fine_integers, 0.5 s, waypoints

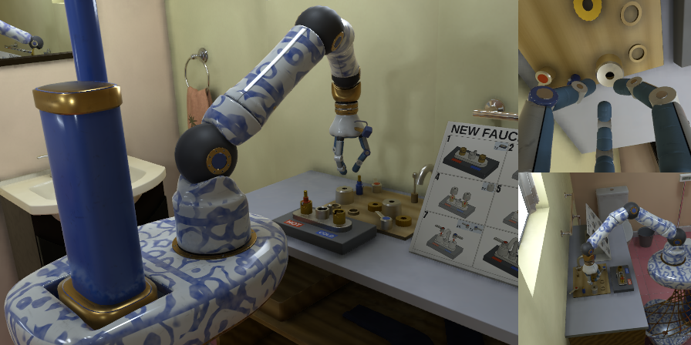R 600 102 107, 0 0 -100, -67 74 0, 25, tips 0 -20 146, 17 10 146, -18 10 147. Base. Camera -497 -747 539, 64 70 -30, 72 -69 -7
60004,10249,10673,-11237,29337,46,2474,0,-2033,14633,1739,1038,14620,-1789,1006,14670,0,0,0

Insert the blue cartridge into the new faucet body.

66286,10940,9106,-16093,26955,-192,2468,0,-2015,14627,1789,1004,14607,-1768,1025,14739,-5,6,0
